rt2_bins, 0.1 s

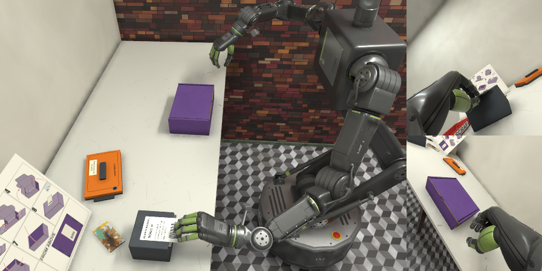R 451 -254 954, 9 4 -100, 94 31 10, 21, tips 15 29 124, 21 65 125, 4 65 125, -12 66 122, -27 68 110. L 628 494 876, 90 -11 -43, -43 5 -90, 0, tips 15 -42 124, 20 -56 125, 4 -57 126, -13 -54 122, -27 -53 110. Base. Camera 564 1013 1711, -1 -73 -68, -100 4 -2

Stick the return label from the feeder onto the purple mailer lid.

0 128 128 128 128 128 128 201 128 128 128 128 128 128 128 128 128 128 128 128 128 128 128 127 128 129 128 128 128 254 128 128 128 128 129 127 128 128 128 128 128 128 128 128 128 128 128 128
